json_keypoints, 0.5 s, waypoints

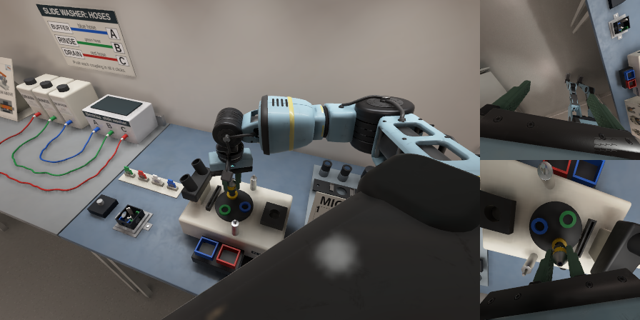R 469 -244 145, 0 0 -100, 37 93 0, 25. L 349 327 404, 0 -1 -100, 0 -100 1, 110. Base. Head -32 44. Camera 102 -43 653, 61 -38 -69, -53 -85 0
{"right": {"points": [469.4, -244.0, 264.8, 460.7, -264.4, 144.7, 477.4, -222.8, 144.8]}, "left": {"points": [348.6, 327.2, 524.5, 348.5, 261.6, 404.8, 349.0, 391.6, 404.2]}, "base": [0.0, 0.0, 0.000], "head": [-0.559, 0.768]}

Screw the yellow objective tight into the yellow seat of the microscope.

{"right": {"points": [469.4, -243.9, 257.2, 465.6, -253.1, 137.2, 473.2, -234.1, 137.2]}, "left": {"points": [348.3, 327.1, 524.6, 348.2, 261.5, 404.9, 348.6, 391.5, 404.2]}, "base": [-0.2, 0.1, 0.000], "head": [-0.561, 0.770]}
